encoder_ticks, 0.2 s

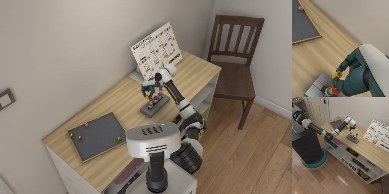R joints 38 53 84 71 -87 -16, 526 -487 945, -5 14 -99, 95 31 0, 2, tips 15 34 124, 16 59 125, 7 44 63, -10 42 56, -22 42 51. Torso joints 287. Base. Camera -227 303 2063, 48 -50 -72, -72 -70 0
2476,2656,3003,2851,1059,1864,2,15,34,124,16,59,125,7,44,63,-10,42,56,-22,42,51,287,0,0,2048

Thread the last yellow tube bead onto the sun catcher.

2616,2639,2829,2840,967,1689,0,16,42,122,17,52,123,7,44,63,-11,44,55,-21,42,51,287,0,0,2048
